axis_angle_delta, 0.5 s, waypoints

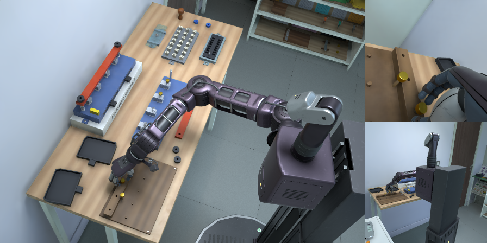R 573 -8 41, 0 0 -100, 84 54 0, 25, tips 12 21 104, 20 58 105, 6 58 105, -8 34 55, -18 33 50. Base. Camera 381 614 1284, 1 -59 -80, -99 -13 8

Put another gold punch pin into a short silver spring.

position: 0.0 0.0 0.0; gripper: 1.2; thumb: 0.0 0.6 0.0; index: 0.0 -0.8 0.0; middle: 0.0 -0.7 0.0; ring: 0.0 0.0 -0.1; little: 0.0 0.0 0.0
